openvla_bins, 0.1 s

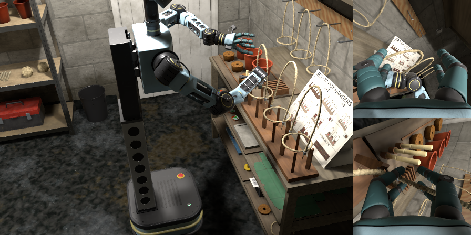R 433 -207 1976, 17 0 99, 4 -100 -1, 23, tips 18 -21 131, 19 18 131, -19 18 131, -19 -20 132. L 374 -365 1819, 93 23 -28, -20 -30 -93, 98, tips 19 57 131, 19 -57 131, -19 -57 131, -19 57 131. Base. Camera 1931, -7 -81 -59

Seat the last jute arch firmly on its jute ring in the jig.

128 128 128 128 128 128 54 128 129 128 128 128 128 128 128 128 128 128 128 128 129 131 147 131 118 224 128 128 128 128 128 128 128 128 128 128 128 128 128 128 128
